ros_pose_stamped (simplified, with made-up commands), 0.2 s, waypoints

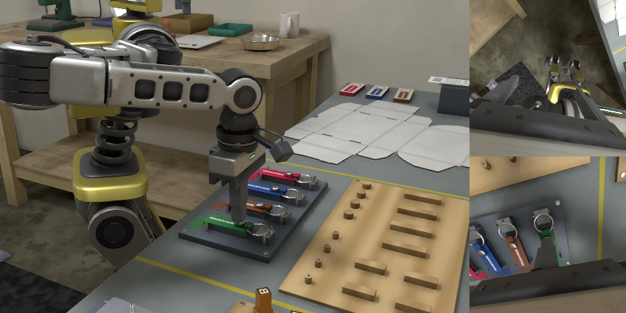R 148 -451 45, 1 0 -100, -68 -74 0, 0. L 180 214 303, 0 0 -100, 0 -100 0, 110. Base. Camera -52 -1162 457, 24 89 -39, 96 -26 0
right_pose: {position: {x: 0.1478, y: -0.4514, z: 0.0448}, orientation: {x: -0.932, y: 0.362, z: -0.003, w: 0.001}}
right_gripper: {position: 0.0000}
left_pose: {position: {x: 0.1798, y: 0.2142, z: 0.3028}, orientation: {x: 1.000, y: 0.000, z: 0.000, w: 0.000}}
left_gripper: {position: 0.1100}
base: {forward: 0.0000, left: 0.0000, turn_left: 0.000}

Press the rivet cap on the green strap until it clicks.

right_pose: {position: {x: 0.1476, y: -0.4517, z: 0.0386}, orientation: {x: -0.932, y: 0.362, z: -0.002, w: 0.000}}
left_pose: {position: {x: 0.1799, y: 0.2142, z: 0.3026}, orientation: {x: 1.000, y: 0.000, z: 0.000, w: 0.000}}
